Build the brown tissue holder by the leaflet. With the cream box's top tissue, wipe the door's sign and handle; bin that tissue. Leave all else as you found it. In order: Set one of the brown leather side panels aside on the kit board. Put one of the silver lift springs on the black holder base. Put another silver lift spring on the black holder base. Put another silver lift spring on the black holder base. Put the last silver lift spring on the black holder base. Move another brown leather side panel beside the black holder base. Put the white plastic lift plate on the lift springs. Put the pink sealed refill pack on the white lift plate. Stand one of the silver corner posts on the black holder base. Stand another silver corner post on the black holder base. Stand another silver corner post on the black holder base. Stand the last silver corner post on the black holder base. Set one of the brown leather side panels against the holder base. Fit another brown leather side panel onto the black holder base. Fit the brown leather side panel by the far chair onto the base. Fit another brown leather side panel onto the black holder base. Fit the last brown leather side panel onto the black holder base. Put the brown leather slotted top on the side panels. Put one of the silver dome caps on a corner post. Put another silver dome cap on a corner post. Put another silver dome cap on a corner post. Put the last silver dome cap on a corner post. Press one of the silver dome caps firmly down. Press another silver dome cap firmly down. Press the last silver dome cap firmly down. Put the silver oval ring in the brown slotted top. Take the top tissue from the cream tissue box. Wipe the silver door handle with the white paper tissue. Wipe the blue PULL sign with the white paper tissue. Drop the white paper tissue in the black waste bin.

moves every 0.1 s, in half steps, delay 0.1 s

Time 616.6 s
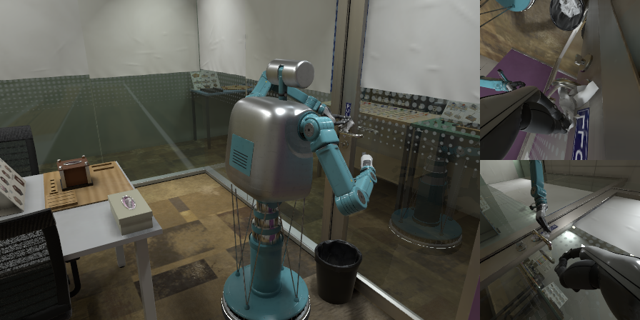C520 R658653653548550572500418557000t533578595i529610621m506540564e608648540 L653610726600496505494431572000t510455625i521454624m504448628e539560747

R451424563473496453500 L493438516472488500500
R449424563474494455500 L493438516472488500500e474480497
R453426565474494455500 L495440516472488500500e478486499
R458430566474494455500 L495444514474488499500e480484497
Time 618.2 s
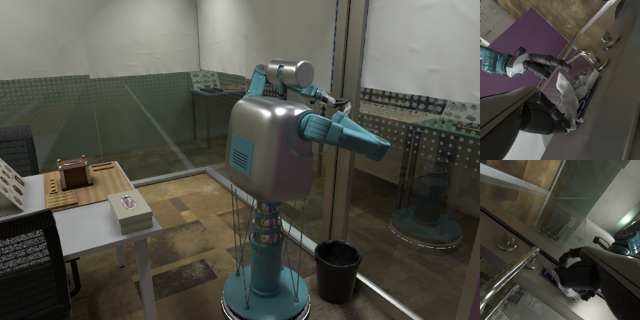C520 R650612712581517556443500582000t533578594i529610621m506540564e647617599 L650590732598500520482458589000t511455625i521454624m504448628e532553746

R500502498500500500500
R508500506 L504500500
R527494517 L508500498
R537490524 L508500496
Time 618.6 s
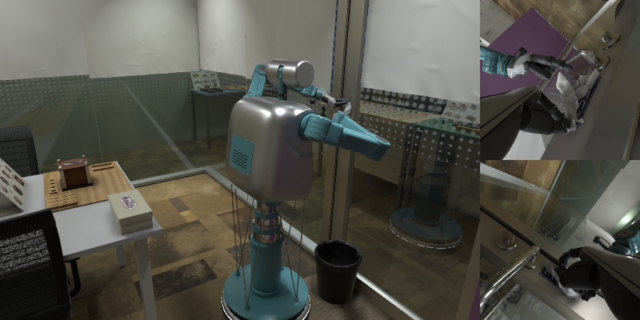C520 R652611713581517556443500582000t533578594i529610621m506540564e647616600 L651590731598500520482458589000t511455625i521454624m504448628e533553746

R539492524
R535494520
R529498514
R525498513
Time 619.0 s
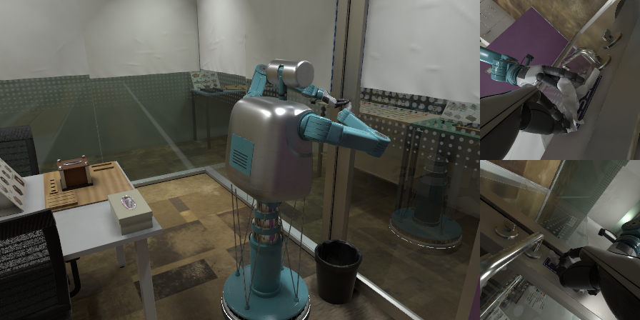C520 R659610717581517556443500582000t533578594i529610621m506540564e648613602 L652590731598500520482458589000t511455625i521454624m504448628e533554746

R523500513
R517500511
hold
hold
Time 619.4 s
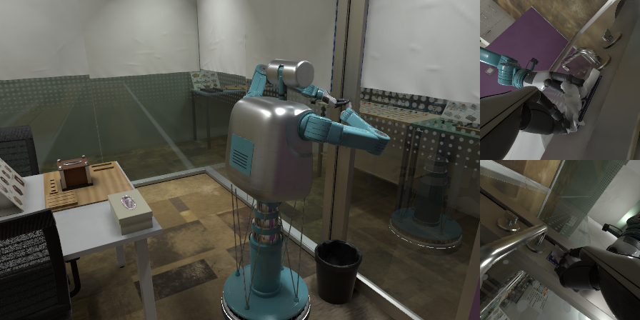C520 R663610719581517556443499582000t533578594i529610621m506540564e648611603 L652590731598500520482458589000t511455625i521454624m504448628e533554746

hold
hold
hold
R500502500
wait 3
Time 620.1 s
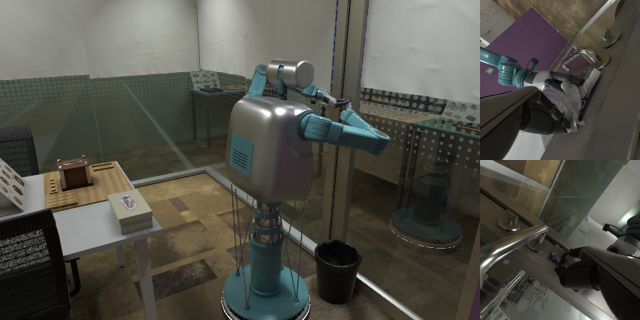C520 R663610719581517556443499582000t533578594i529610621m506540564e648611603 L652590731598500520482458589000t511455625i521454624m504448628e533554746

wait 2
R502500500
R504500502498500500500
R504500502
hold
Ri499500501
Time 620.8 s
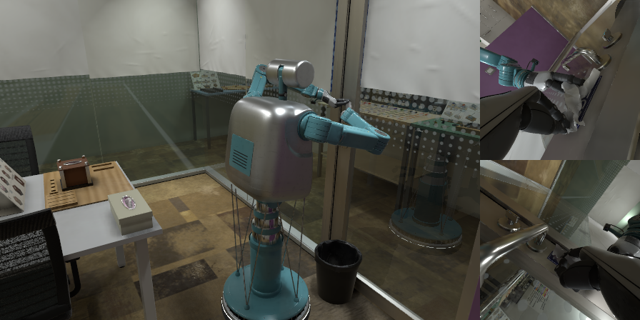C520 R663610720581518556443500582000t533578594i529610621m506540564e648611603 L652590731598500520482458589000t511455625i521454624m504448628e533554746

hold
hold
R502500502
hold
R504500502i499500500
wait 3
R502516502 L500518502500500502500
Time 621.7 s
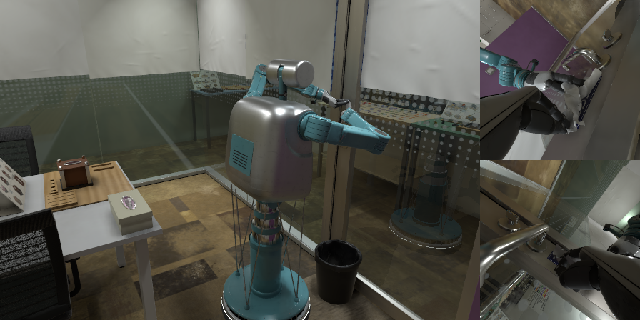C520 R663610720581518556443500582000t533578594i529611621m506540564e648610603 L651590731598500520482458589000t511455625i521454624m504448628e533554746

R502532502i500499500 L500536502
R502540502i500497501 L502544502
R502534502 L502536500
R504510500 L500510498
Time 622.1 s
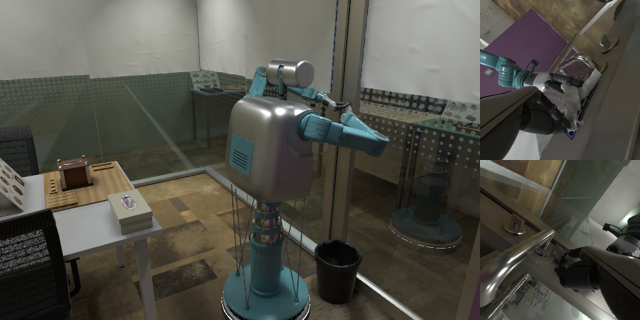C520 R663615720581518556443500582000t533578594i528611621m506540564e647614603 L652596731598500520482458589000t511455625i521454624m504448628e534558747

R504486500i500497501 L500484500
R504470500 L500470500
R504466502i499497501 L500468500
R504466502 L500468500
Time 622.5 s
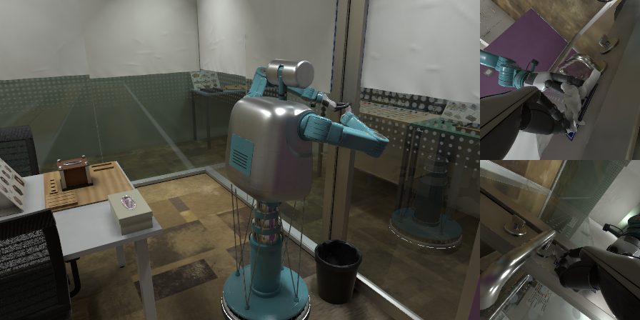C520 R663614720581518556443500582000t533578594i529610621m506540564e647613603 L651595731598500520482458589000t511455625i521454624m504448628e534556747

R504470502i499497501 L502474500
R504492500 L502494500
R504516500i498497501 L502518500
R504530502 L500532502
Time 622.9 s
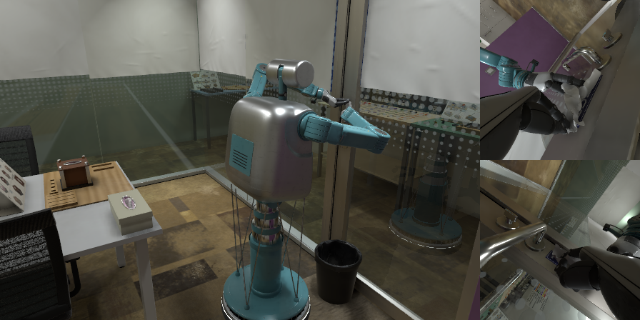C520 R663610720581518556443500582000t533578594i529610621m506540564e648611603 L652590731598500520482458589000t511455625i521454624m504448628e534553745

R504534502 L500534502
R504534502 L500532502
R504528500 L500528500
R504506500 L502506500
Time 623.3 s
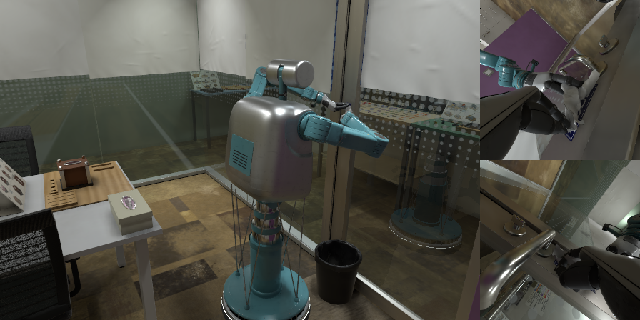C520 R663617720581518556443500582000t533578594i528610621m506540564e646616603 L651597731598500520482458589000t511455625i521454624m504448628e534559748

R504484502i501498501 L502482500
R504470502 L500468500
R504466500 L500468500
R504468500 L500470500
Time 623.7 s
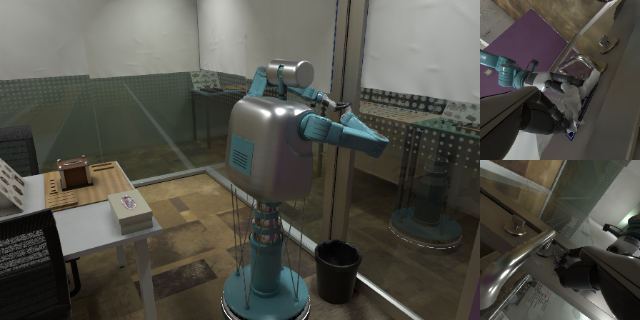C520 R663614720581518556443500582000t533578594i530610621m506540564e647614603 L651595731598500520482458589000t511455625i521454624m504448628e534556747

R504472500 L502474500
R504492502i498498501 L502494500
R504514502 L500518500
R504530502 L500532502
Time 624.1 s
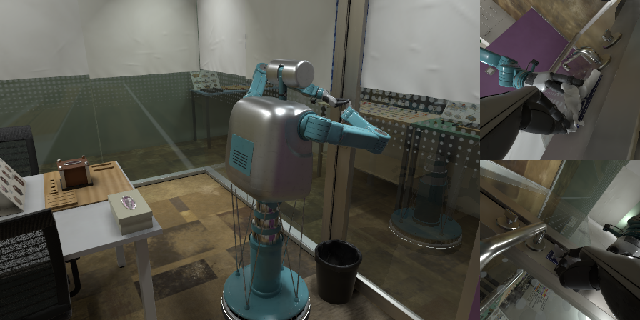C520 R663610720581518556443500582000t533578594i529610621m506540564e648611603 L652591731598500520482458589000t511455625i521454624m504448628e534553745

R504534502 L500534502e499538520
R504534502i500497501 L502532500e499536518
R504528502 L500528502e501530514
R504508500 L500506500e500504502
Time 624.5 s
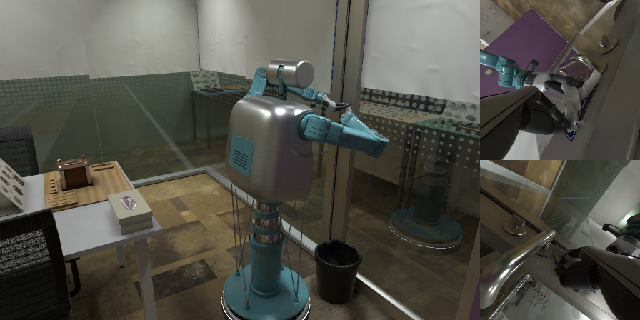C520 R663616720581518557443500582000t533578594i528610621m506540564e647615603 L652597731598500520482458589000t511455625i521454624m504448628e534558748

R504484500i500497501 L500482500e498482492
R504470500i500497501e508474504 L502468498e499472486
R504466500 L502468500e495470486
R504466502 L500470502e497472486
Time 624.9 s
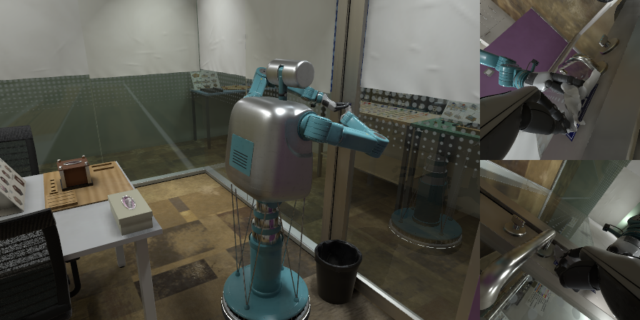C520 R663614720581518556443500582000t533578594i529610621m506540564e647613603 L652594731598500520482458589000t511455625i521454624m504448628e534557747

R504472502 L500474500e497478488
R504492502 L500496500e500496498
R504516500i498498501 L502518500
R504530502 L502532502
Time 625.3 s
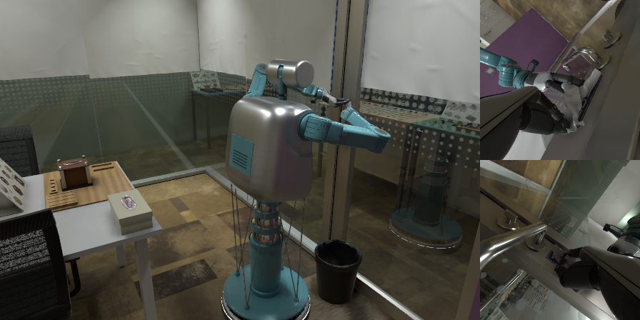C520 R663610720581518556443500582000t533578594i529610621m506540564e648610603 L651590731598500520482458589000t511455625i521454624m504448628e533553745

R504534502 L502532502
R504532502 L500532502
R504528500 L500528500
R504506500 L500506500
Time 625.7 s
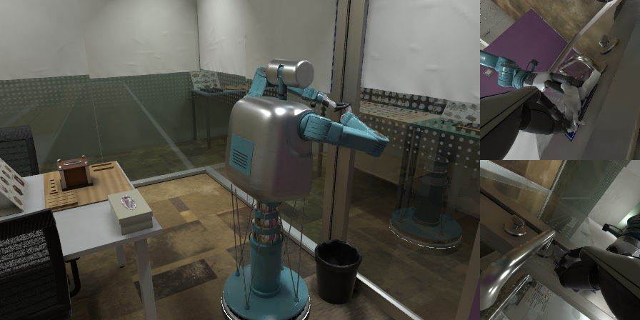C520 R663616720581518556443500582000t533578594i528610621m506540564e647614603 L652596731598500520482458589000t511455625i521454624m504448628e534558748

R506484502 L500482500
R504468502i500498500 L500470500
R504466500 L502468500
R504466500 L502468500
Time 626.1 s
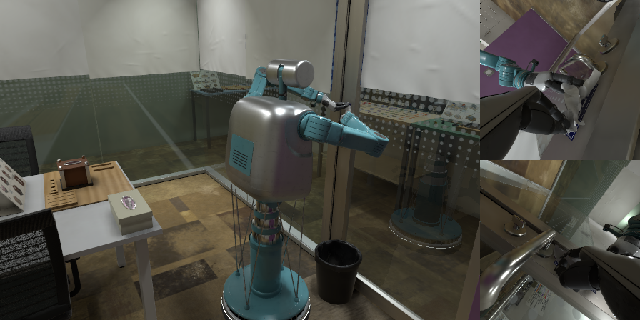C520 R663613720581518556443500582000t533578594i529609621m506540564e648612603 L651594731598500520482458589000t511455625i521454624m504448628e534555746

R504470500 L500470500
R504478502i499497501 L500482500
Ri499498501
Ri499497501
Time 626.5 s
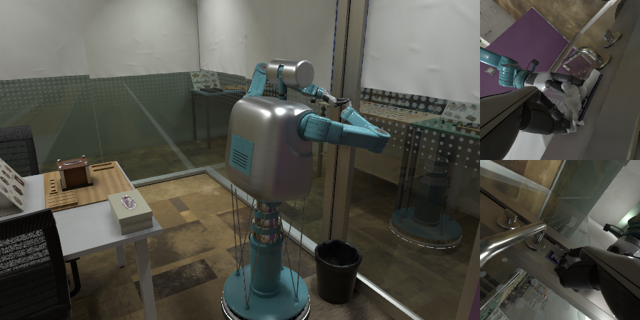C520 R663609720581518556443500582000t533578594i529609621m506540564e648609603 L651589731598500520482458589000t511455625i521454624m504448628e533551744

hold
R500498498i498497501 L496500500
R481498483 L475498491
R456498466i499499501 L453496481
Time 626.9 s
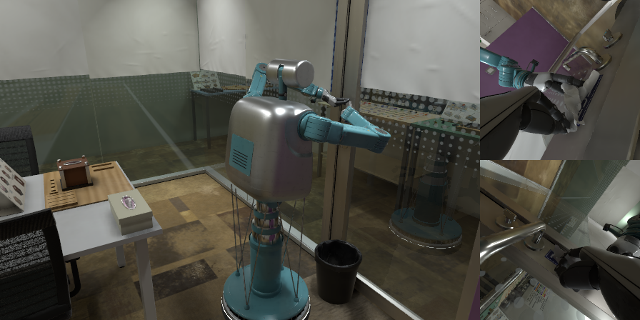C520 R662609718581518556443500582000t533578594i528607622m506540564e648610602 L650589730598500520482458589000t511455625i521454624m504448628e531551745

R437500451502500502500i500502500 L438496473
R437504441504502506500i501503499 L434500472498500500500
R458512424509504518500 L438516471486498503500t505491498m501508496
R483518409514504529500e499542418 L442536471472496506500t505489497i500505498
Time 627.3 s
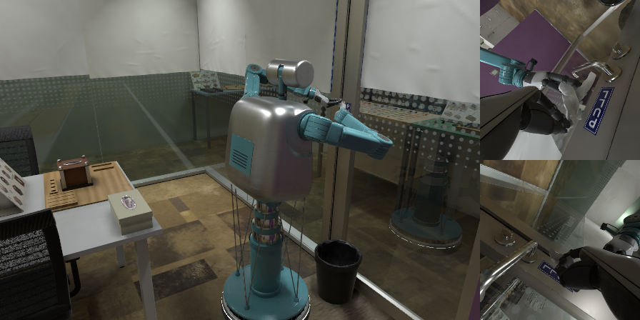C520 R651609708581519556444496583000t533578594i528609621m506540564e649614597 L638589725598501520482459589000t511455625i521454624m504448628e521553747

R501522404518504535500e495544402 L458554472460494508500t505491498i500504499
R509524407520506537500e486542399 L475564477455492511500
R511524415518506535500e481538405 L483564485455492511500
R512522423516504533500e477528411 L485556489458494508500i499503499
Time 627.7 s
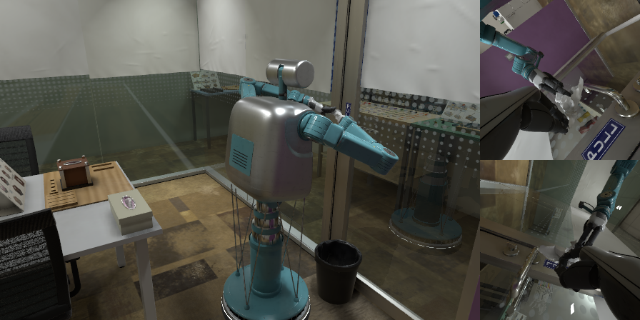C520 R651615686575533557452470582000t533578594i529610621m506540564e646625573 L629602720596515524478489597000t511455625i522454624m504448628e512577755

R510520429516504529500e475522417 L487552487460494506500
R512518433516504527500 L489552489464494508500
R513520437514504527500 L489554491464494508500
R513518439514504527500 L491550488466494508500
